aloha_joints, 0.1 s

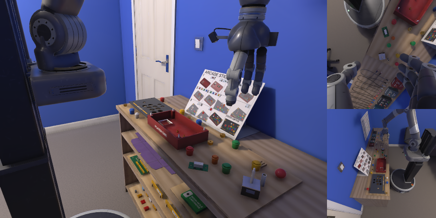R joints 43 24 0 103 -17 62 -82, 448 -358 331, -1 0 -100, 93 38 0, 104, tips 0 -70 176, 30 58 178, 0 58 178, -30 58 178. Torso joints 870. Base. Camera -5 -688 477, 49 79 -36, 85 -53 1
[0.743, 0.418, -0.002, 1.801, -0.294, 1.089, -1.427, 0.68, 0.000, -0.070, 0.176, 0.030, 0.058, 0.178, 0.000, 0.058, 0.178, -0.030, 0.058, 0.178, 0.870, 0.000, 0.000, 0.000]

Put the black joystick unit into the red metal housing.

[0.685, 0.467, -0.078, 1.799, -0.232, 1.025, -1.077, 0.56, 0.000, -0.061, 0.175, 0.030, 0.046, 0.178, 0.000, 0.046, 0.178, -0.030, 0.046, 0.178, 0.870, 0.000, 0.000, 0.000]
